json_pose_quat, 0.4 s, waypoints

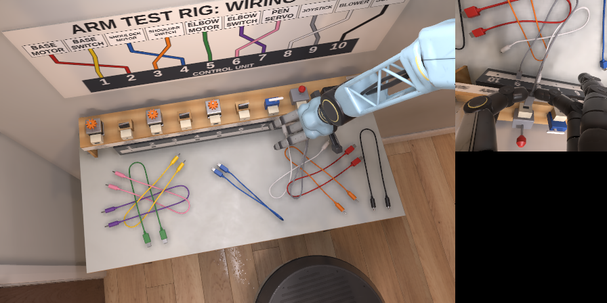R 675 6 145, 20 4 -98, -7 100 3, 10, tips 0 -18 158, 30 98 175, 0 15 161, -30 94 176. Base. Camera 362 338 1157, 28 -8 -96, -27 -96 0
{"arm": {"position": [0.675, 0.006, 0.145], "rotation": [0.101, -0.031, 0.994, 0.018], "gripper": 0.010, "thumb": [0.000, -0.018, 0.158], "index": [0.030, 0.098, 0.175], "middle": [0.000, 0.015, 0.161], "ring": [-0.030, 0.094, 0.176]}, "base": [0.000, 0.000, 0.000]}

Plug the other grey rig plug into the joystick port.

{"arm": {"position": [0.684, 0.006, 0.145], "rotation": [0.099, -0.023, 0.995, 0.019], "gripper": 0.000, "thumb": [0.000, -0.010, 0.154], "index": [0.030, 0.095, 0.176], "middle": [0.000, 0.002, 0.154]}}
